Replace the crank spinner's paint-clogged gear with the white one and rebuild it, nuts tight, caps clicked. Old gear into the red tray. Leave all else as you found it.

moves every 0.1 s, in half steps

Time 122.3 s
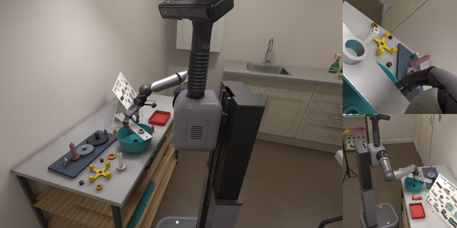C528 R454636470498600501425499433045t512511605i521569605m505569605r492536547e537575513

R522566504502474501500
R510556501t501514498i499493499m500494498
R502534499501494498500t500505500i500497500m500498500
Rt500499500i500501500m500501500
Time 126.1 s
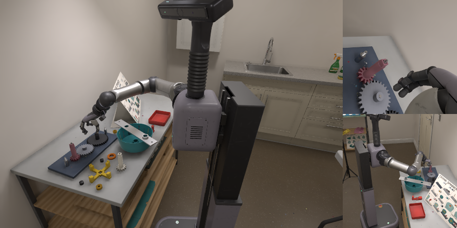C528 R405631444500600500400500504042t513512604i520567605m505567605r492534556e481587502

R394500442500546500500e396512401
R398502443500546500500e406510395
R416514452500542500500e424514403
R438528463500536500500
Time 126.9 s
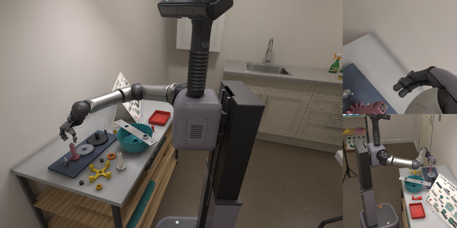C528 R385635434500600500406500535042t513512604i520567605m505567605r492534556e461590480

hold
hold
R502520499
R502542499
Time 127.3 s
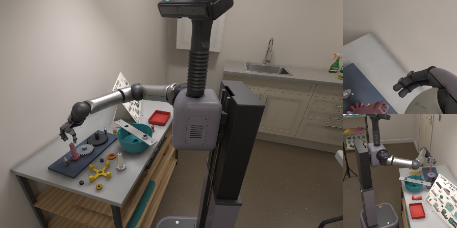C528 R385636434499600500406499535042t513512604i520567605m505567605r492534556e461590480

R502562499
R501566498
R502568499e504532493
R502560499498500499500e504532493
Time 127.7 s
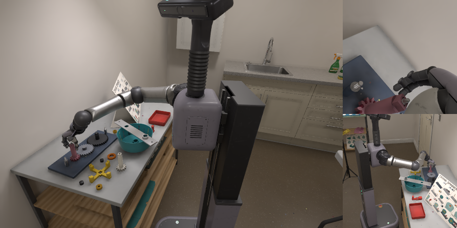C528 R385648434500600500407500535042t513512604i520567605m505567605r492534556e461594479

R502542499
hold
hold
Rt500505500i500496500m500496500
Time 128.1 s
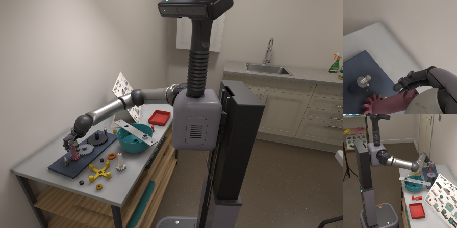C528 R385652434500600500407500536042t513512604i520567605m505567605r492534556e462597478

Ri500495500m500495500
Rt500505500i500495500
Rt500504500i500495500m500495500
Rt500504500i500495500m500496500
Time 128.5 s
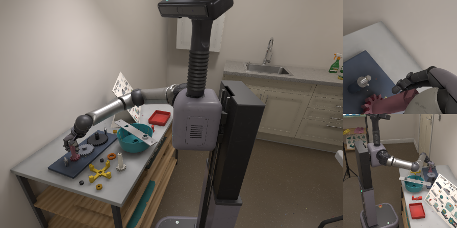C528 R385652434500600500407500535030t513518604i520560605m505561605r492534556e462597478

Rt500504500i500495500m500495500
Rt500504500i500495500m500495500
Rt500504500i500495500m500496500
Rt500504500i500495500m500495500
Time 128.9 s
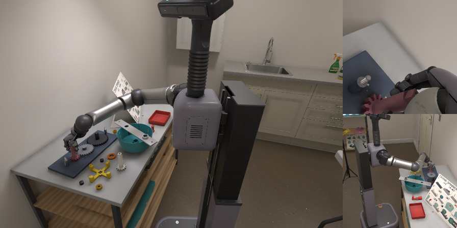C528 R385652434500600500407500535020t513522605i520554606m505555605r492534556e462597478

Rt500504500i500494500m500495500
Rt500499500i500494500m500495500
Rt500501500i500498500m500499500
Rt500507498i500497498m500499499r500500499
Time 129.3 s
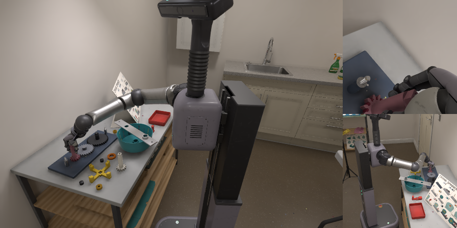C528 R385652434500600500407500536017t513522605i520551606m505552605r492534556e462597478

Rt501514497i499495498m500497498r500500497
Rt501517495i499493497m499495497
R502492499t502515496m499494498
R501482498i498491498m500493498r500500498
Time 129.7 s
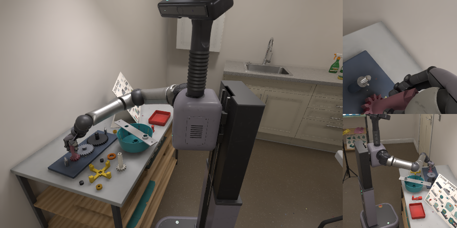C528 R385651434500600500407500535014t512525604i520552605m505552605r492534553e462597478

R501460498t502512497i498492498m500495499r500500498
R501440498t502510497i499493498m500496498r500500498
R502424499m500496498r500500498
R502418499r500500498e498472508
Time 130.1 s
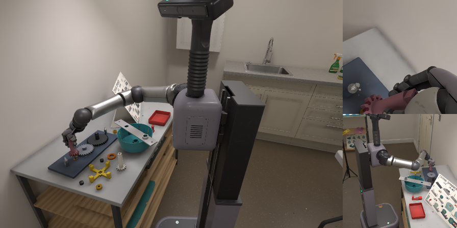C528 R385642434500600500407500535015t513524604i520551606m505551605r492534550e461593479

R502414499t501512497r500500498
R501414498t501511497m500497499r500501498
R501414498
R501420496r500501499
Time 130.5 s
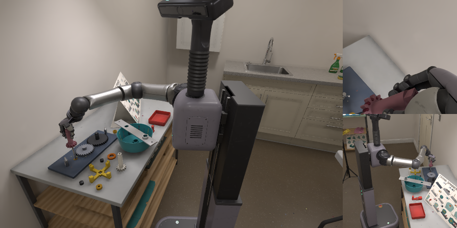C528 R385629434500600500406500535015t513524604i521551606m506551605r492535548e461588480

R502444499r500501499
R502468499
hold
hold
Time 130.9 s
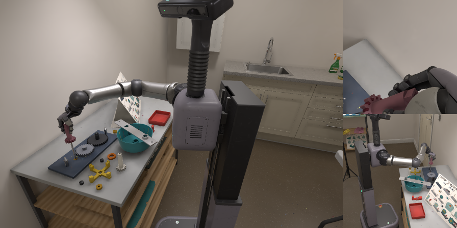C528 R385623434500600500406500535015t513524604i521551606m506551605r492536547e461585480

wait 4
R503498497
hold
hold
Rt503511497i498493498
hold
hold
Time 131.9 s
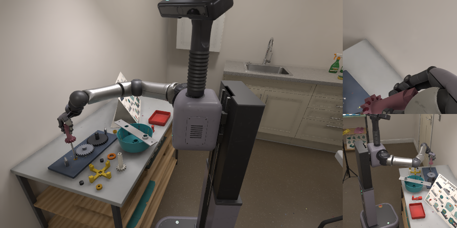C528 R385623434500600500406500535015t514524604i520552606m506551605r492536547e461585480

R523486519502498501500
R544476542502494501500e536498554
R571480571500490500500e563502585
R589494589500490500500
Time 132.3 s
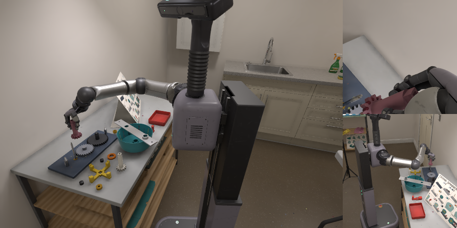C528 R392621441500600500405500532015t514524604i520552606m506551605r492536547e465584487

R599506598500490500500t500512497i499492497m499496498
R602510601500488500500t500513496i499491497m499495498
R602512601500488500500t500515496
R604512601500488500500t501515496i498491497m500495498
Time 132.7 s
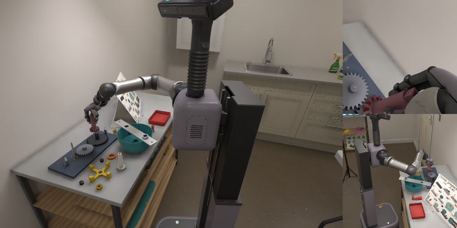C528 R408623458499600500403499526014t513525604i520552606m505551605r492536547e483584504

R604512601501490498500
R604512601501488498500
R601512603501488498500t502513496
R601512603500488500500t502514496
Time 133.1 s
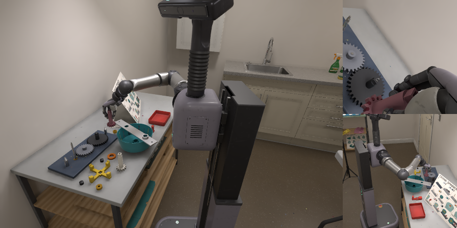C528 R425625475499600500402499519014t513525605i520552606m505551605r492536547e507581514

R601512603500490500500t501510497i499493498m500497499r500501499
R601512603500490500500e657462492
R601512603502490501500e648462479
R601512603502488501500e641460466
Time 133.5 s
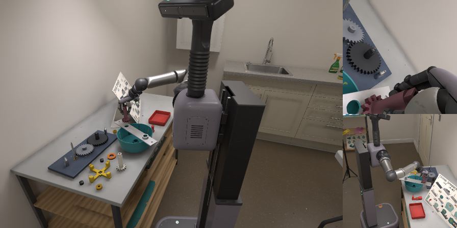C528 R440627490499600500401499514015t513524604i520552606m505551605r492537546e533576514

R599510602502488501500
R599512602500490500500t501512496i499491497m500496498
R599510604500490500500t501514496m500495498
R599512604500490500500i499490497
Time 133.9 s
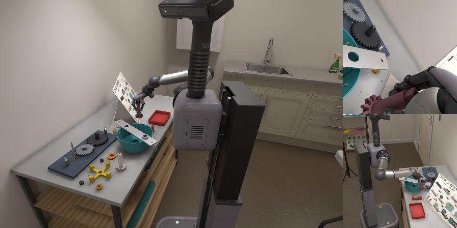C528 R458629509499600500400499507014t513525604i520552606m505551605r492537546e553571507

R599512604502488501500
R599512602502488501500
R599514602502488501500
R599514602500488500500
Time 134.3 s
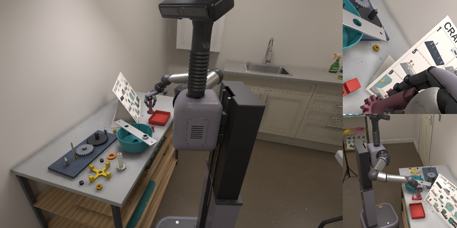C528 R475632527498600500400498501014t513525604i521551606m505551605r492537546e564573500

R600518600500488500500
R595524597500488500500
R576542576502488499500
R551556553502490499500
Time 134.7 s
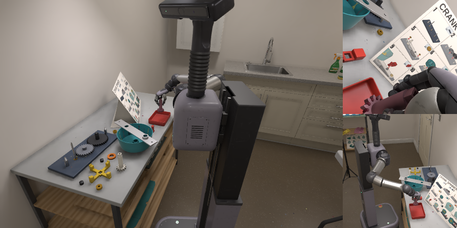C528 R488635541497600500400497495014t513525604i521551606m505551605r492537546e568580497

R528548527
hold
Rt502510498i498493498m500497499
hold
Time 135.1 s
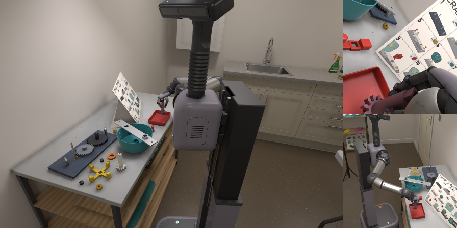C528 R492642544498600501400498492015t513524605i520551606m505551605r492537546e567582498

Ri498493497
Rt502511497
hold
R496498499
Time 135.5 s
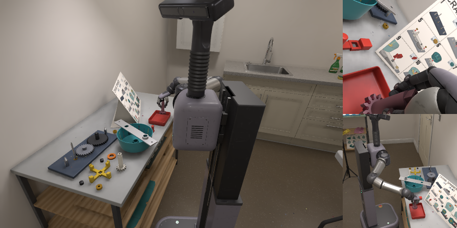C528 R492642544498600501400498493015t513524605i520552605m505551605r492537546e567582498

R494498498
hold
hold
hold
R494520500501500498500
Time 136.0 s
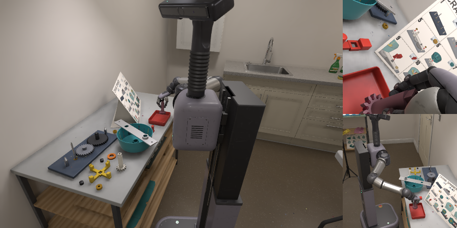C528 R491642545498600501400498493015t513524605i520552605m505551605r492537546e567582498

R489542501503500497500
R489560501
R492564500
R497556497e488528507
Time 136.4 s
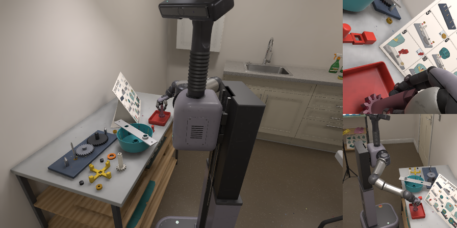C528 R490650545500600502400500493015t513524605i520552605m505551605r492537546e565584500

R499544498t501508498i499494498m500498499
R499526498t500503500i500498500m500499500
Rt500499500i500501500m500501500
Rt500498500i500502500m500502500
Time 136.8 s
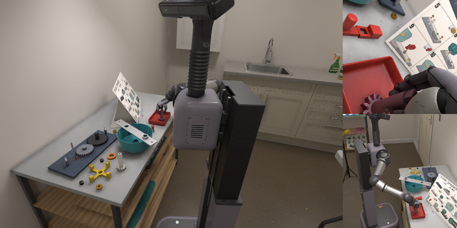C528 R490656545499600502400500493016t513523605i520553606m505552605r492537546e564587500

Rt500497500i500503500m500504500
Rt500496500i500504500m500505500
Rt500491500i500511500m500511500r500499504
Rt500493500
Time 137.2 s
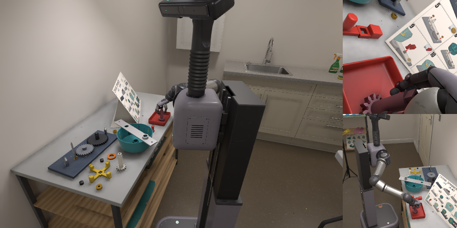C528 R490656545500600502400500493027t513519605i520558606m505558605r492536547e564587500

Rr500497506
Rr500498505
Rr500499504
Rr500500503
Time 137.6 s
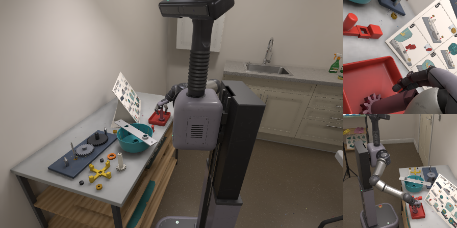C528 R490656545500600502400500493038t513514605i520565606m505564605r492534554e564587500

hold
hold
R499466496500496500500
R495434488500490500500t500498500i500502500m500502500
R487408465500478500500
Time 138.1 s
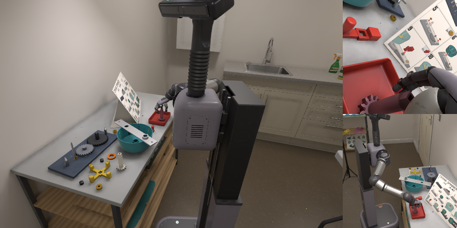C528 R490652545499600502400500491039t513513605i520565606m505565605r492534555e565586500

R477408437499468498500
R465430406499460498500
R457458383498456499500e508488494
R451482367500454500500e500496500
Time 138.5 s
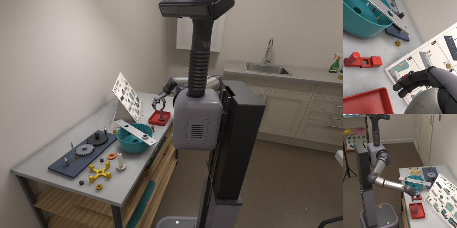C528 R486639532500600502404500471042t513512605i520567606m505566605r492534555e566581499

R449492360500456500500e494496505
R448498358500456500500e482496513
R448500358498456499500e475498520
R448502358498456499500
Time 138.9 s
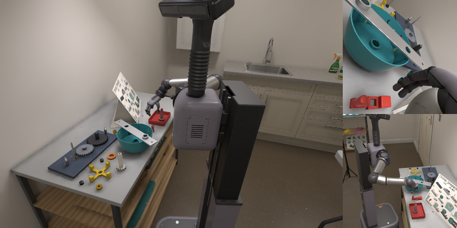C528 R477639509500600502415501448042t513512605i520567606m505566605r492534555e565580500

R448502358498456499500
R448500358498458499500
R448500358498458499500
R450502358498458499500
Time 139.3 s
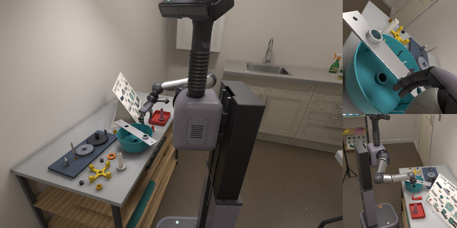C528 R470639489500600501428501431042t513512605i520567606m505566605r492534555e555580506

R450502358498456499500
R450502358498456499500
R448500358499456502500
R448500358499458502500
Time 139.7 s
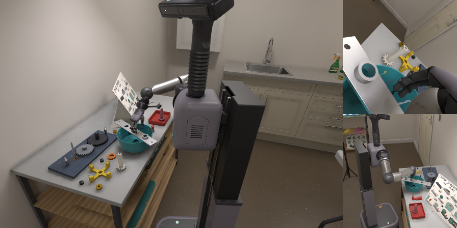C528 R461640463500600501450501414042t513512605i520567606m505566605r492534555e536580514

R448500358499458502500
R450500358498458499500
R450502358498458499500
R452502359498458499500
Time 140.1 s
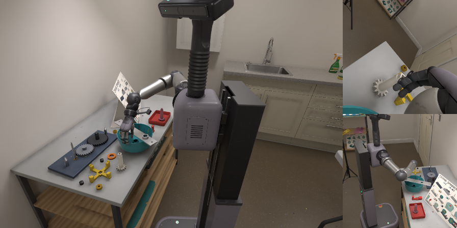C528 R452640441500600500472500404042t513512605i520567606m505566605r492534555e508581514

R456502366500460500500
R470500404499472502500
R485498446499484502500
hold
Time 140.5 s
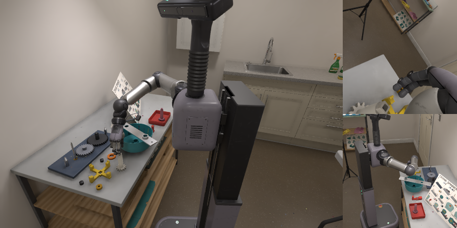C528 R446640423500600500489500401042t513512605i520567606m505566605r492534555e487581506

hold
hold
hold
hold
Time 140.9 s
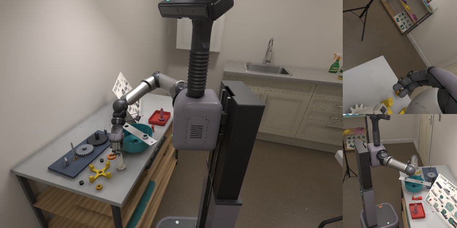C528 R446640423500600500490500401042t513512605i520567606m505566605r492534555e487581506

hold
R502500499
hold
R502500499
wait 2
R498522501
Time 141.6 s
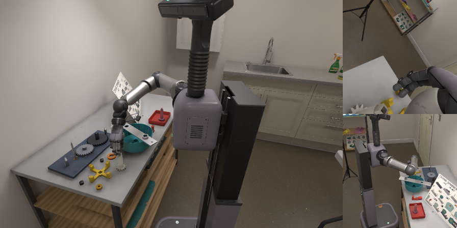C528 R446640423500600500490500401042t513512605i520567606m505566605r492534555e487581506

R495542503e497520497
R495562503e493528494
R496568501
R498568499
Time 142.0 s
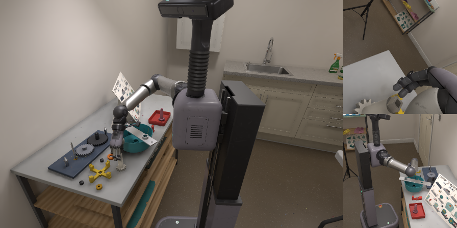C528 R445650423500600500490500401042t513512605i520567606m505566605r492534555e486585506

R500562500
R500544500
hold
R501508498
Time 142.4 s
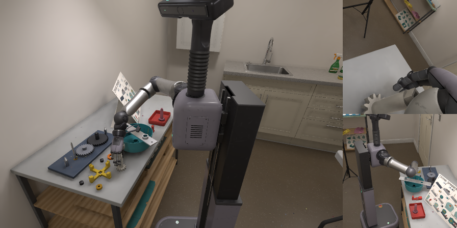C528 R445657424500600500490500401042t513512605i520567606m505566605r492534555e484587504

Rt500505500i500495500m500496500
Rt500506500m500495500
Rt500506500i500494500m500495500
Rt500506500i500494500m500495500
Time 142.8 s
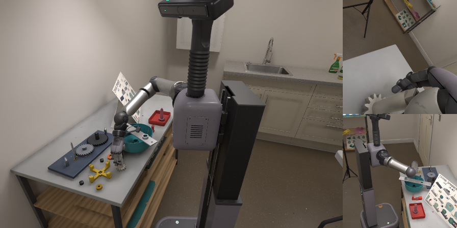C528 R445657424500600500490500401031t513517605i520561606m505561605r492534555e484588504

Rt500506500i500494500m500495500
Rt500505500i500494500m500495500
Rt500506500i500493500m500495500
Rt499506500i500493500m500495500
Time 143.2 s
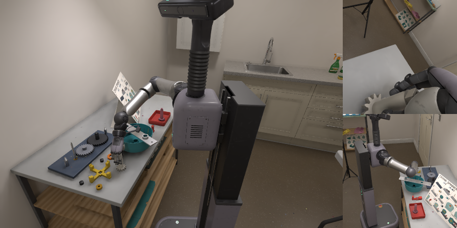C528 R445657424500600500490500401019t513523605i520554606m505555605r492534555e484588504

Rt499506500i500493500m500495500
Rt500501499i499498499m500495500
Rt501506498i499496498m500499499
Rt501513496i499494498m500497498r500500499
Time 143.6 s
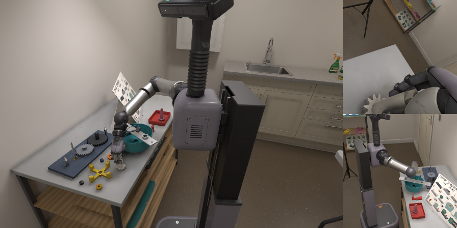C528 R445657424500600500490500401016t512524605i520552606m505553605r492534555e484588504

Rt502518495i499492498m500495498r500500497
Rt502518494i498491497m499494497
Rt502517495i498490497m499493497
Rr500500498
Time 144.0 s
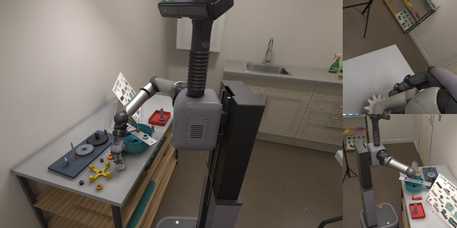C528 R445657424500600500490500401014t512526605i520551606m505553605r492534552e484588504

Rt502514496i499492498m500494498r500500498
Rt502512497i499493498m500495498r500500498
Rr500500498
Rr500500498
Rr500500498
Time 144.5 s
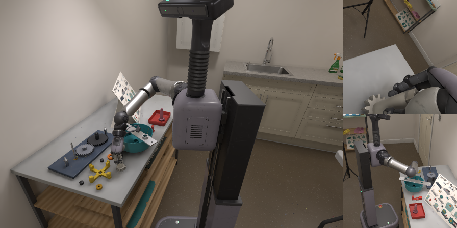C528 R445657424500600500490500401014t512525605i521551606m505553605r492534549e484588504

R501484498500504500500
R499456498500510500500
R492430500500520500500r500501499
R481416501500532500500
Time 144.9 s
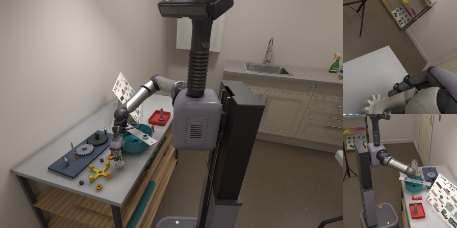C528 R445652424500600500485500401014t512525605i521551606m505553605r492534548e486585505

R470420504500540500500
R459432505500546500500e509482505
R450444506500548500500r500501499
R443454508500550500500
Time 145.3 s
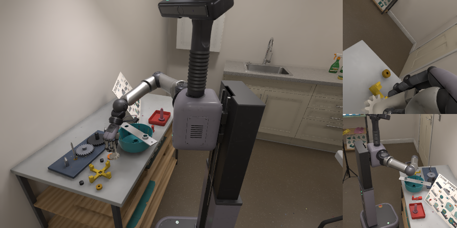C528 R438639425500600500459500409014t512525605i521551606m505553605r492535547e487581507

R437458509500550500500
R435460510500548500500
R433460509500548500500
R433462509500548500500
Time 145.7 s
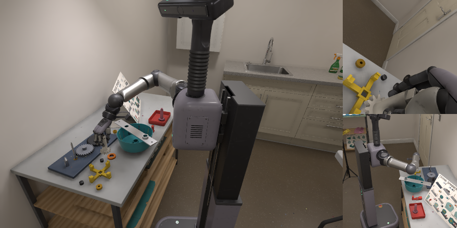C528 R427633427500600500435500424014t512525605i521551606m505553605r492536547e485579505

R433462509500550500500
R433462509500550500500
R433460509502550501500e472490481
R435460510502548501500
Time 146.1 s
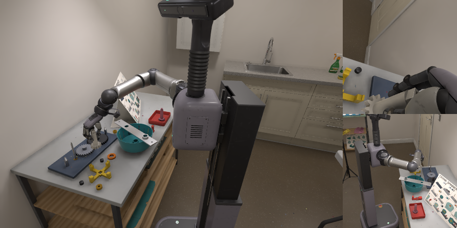C528 R416627429500600500417500445014t512525605i521551606m505553605r492536547e480576502

R435462508502548501500
R433462509499550502500t503512497
R433462508499550502500
R433460509499550502500
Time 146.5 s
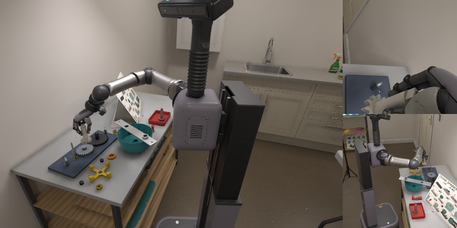C528 R405621431500600500405500470014t513525605i521551606m505553605r492536547e475574498

R435462510502548501500
R435462510502548501500
R437468509502548501500
R441474508499550502500t502513496i498492497e465490456
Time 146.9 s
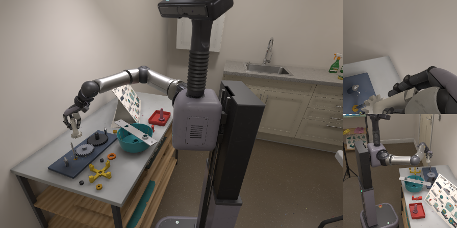C528 R394615433501600500400501497014t513525605i521551606m505553605r492536547e469570491

R448490506499550502500e467498457
R457510506499548502500e467506457
R466532503502544501500e469512457
R479552502502536501500
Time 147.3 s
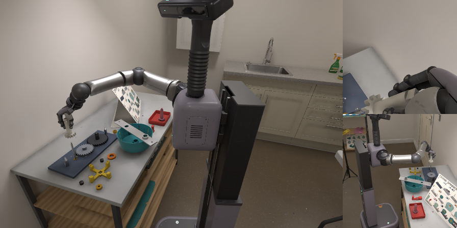C528 R386617434500600500403500524014t513525605i521551606m505553605r492536547e463570484

R490552499502526501500
R496536499
R501516498
hold
